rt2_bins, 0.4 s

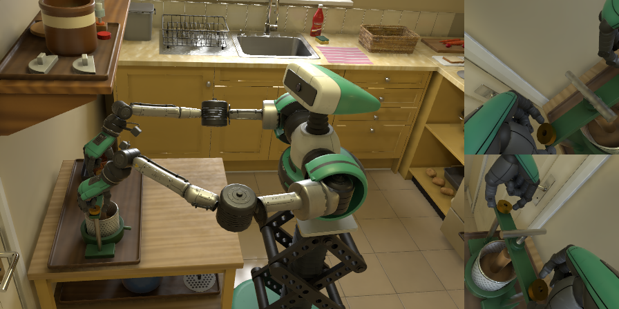R 718 -72 198, 2 1 -100, 77 64 2, 24, tips 15 20 124, 15 73 125, 7 43 74, -10 40 66, -21 39 60. L 713 108 200, 2 0 -100, -100 2 -2, 23, tips 15 -20 124, 15 -73 125, 7 -44 74, -10 -40 66, -22 -39 59. Base. Camera 491 1120 1078, -14 -82 -56, -99 12 8

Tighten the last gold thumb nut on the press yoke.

0 128 127 128 128 128 129 193 128 128 128 128 128 128 128 128 128 128 128 128 128 128 128 128 128 128 128 128 128 193 128 128 128 128 128 128 128 128 128 128 128 128 128 128 128 128 128 128
